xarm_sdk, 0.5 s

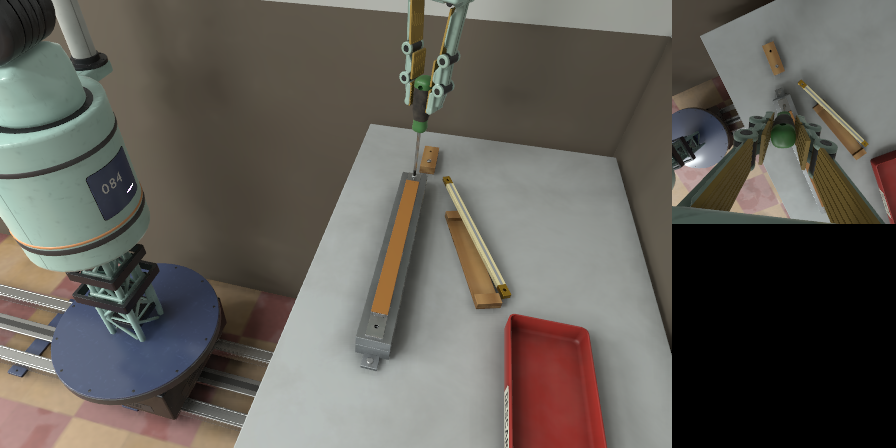R 765 99 224, 0 0 -100, 86 -50 0, 32. Camera 815 -641 600, -20 70 -68, 96 27 -1
arm.set_servo_cartesian([765.4, 98.5, 224.2, 179.8, -0.1, 59.7])
arm.set_gripper_position(156)

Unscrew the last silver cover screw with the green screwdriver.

arm.set_servo_cartesian([765.6, 98.4, 219.2, 179.9, 0.1, 79.9])
arm.set_gripper_position(2)
